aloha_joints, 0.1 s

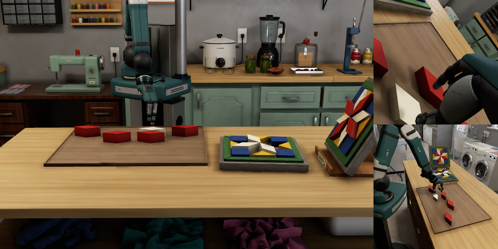R joints -43 15 141 -14 -5, 357 296 76, 5 -3 -100, 68 74 1, 32, tips 15 14 125, 15 79 126, 7 43 74. Torso joints 653. Base. Camera 1630 1239 506, -82 -50 -27, -52 85 -1
[-0.755, 0.269, 2.455, -0.238, -0.090, 0.34, 0.015, 0.014, 0.125, 0.015, 0.079, 0.126, 0.007, 0.043, 0.074, 0.653, 0.000, 0.000, 0.000]

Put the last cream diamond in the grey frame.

[-0.749, 0.271, 2.453, -0.230, -0.091, 0.34, 0.015, 0.014, 0.125, 0.015, 0.080, 0.125, 0.007, 0.043, 0.074, 0.653, 0.000, 0.000, 0.000]
